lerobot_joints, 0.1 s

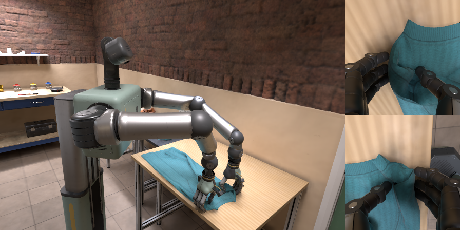R joints 97 -6 -130 84 -49 10 -43, 487 43 18, 0 0 -100, -71 -70 0, 37, tips 0 -27 144, 23 28 146, 0 27 146, -23 28 146. L joints 86 19 -116 64 -64 8 158, 621 174 18, -1 0 -100, -94 -34 1, 44, tips 0 31 144, 23 -31 146, 0 -30 146, -23 -29 146. Torso joints 789. Base. Camera 406 -832 737, -11 95 -30, 99 12 4
{"right_j1.pos": 96.6, "right_j2.pos": -6.3, "right_j3.pos": -130.5, "right_j4.pos": 84.2, "right_j5.pos": -49.4, "right_j6.pos": 10.1, "right_j7.pos": -42.6, "right_grip.pos": 29, "right_thumb_x.pos": 0.0, "right_thumb_y.pos": -27.3, "right_thumb_z.pos": 143.7, "right_index_x.pos": 23.0, "right_index_y.pos": 28.0, "right_index_z.pos": 146.1, "right_middle_x.pos": 0.0, "right_middle_y.pos": 27.5, "right_middle_z.pos": 146.1, "right_ring_x.pos": -23.0, "right_ring_y.pos": 27.9, "right_ring_z.pos": 146.1, "left_j1.pos": 86.3, "left_j2.pos": 18.6, "left_j3.pos": -116.0, "left_j4.pos": 64.0, "left_j5.pos": -64.2, "left_j6.pos": 8.4, "left_j7.pos": 158.1, "left_grip.pos": 35, "left_thumb_x.pos": 0.0, "left_thumb_y.pos": 30.9, "left_thumb_z.pos": 144.4, "left_index_x.pos": 23.0, "left_index_y.pos": -30.5, "left_index_z.pos": 146.2, "left_middle_x.pos": 0.0, "left_middle_y.pos": -30.5, "left_middle_z.pos": 146.4, "left_ring_x.pos": -23.0, "left_ring_y.pos": -29.2, "left_ring_z.pos": 146.3, "t1.pos": 788.7, "forward.pos": 0.0, "left.pos": 0.0, "turn_left.pos": 0.0}

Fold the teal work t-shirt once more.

{"right_j1.pos": 96.3, "right_j2.pos": -6.7, "right_j3.pos": -130.6, "right_j4.pos": 83.7, "right_j5.pos": -49.5, "right_j6.pos": 10.4, "right_j7.pos": -42.6, "right_grip.pos": 12, "right_thumb_x.pos": 0.0, "right_thumb_y.pos": -12.0, "right_thumb_z.pos": 139.6, "right_index_x.pos": 23.0, "right_index_y.pos": 19.4, "right_index_z.pos": 144.5, "right_middle_x.pos": 0.0, "right_middle_y.pos": 19.0, "right_middle_z.pos": 144.5, "right_ring_x.pos": -23.0, "right_ring_y.pos": 19.3, "right_ring_z.pos": 144.5, "left_j1.pos": 86.2, "left_j2.pos": 18.7, "left_j3.pos": -116.0, "left_j4.pos": 64.3, "left_j5.pos": -64.0, "left_j6.pos": 7.8, "left_j7.pos": 158.3, "left_grip.pos": 30, "left_thumb_x.pos": 0.0, "left_thumb_y.pos": 25.6, "left_thumb_z.pos": 143.9, "left_index_x.pos": 23.0, "left_index_y.pos": -28.1, "left_index_z.pos": 146.2, "left_middle_x.pos": 0.0, "left_middle_y.pos": -27.6, "left_middle_z.pos": 146.4, "left_ring_x.pos": -23.0, "left_ring_y.pos": -26.4, "left_ring_z.pos": 146.4, "t1.pos": 788.4, "forward.pos": 0.0, "left.pos": 0.0, "turn_left.pos": 0.0}
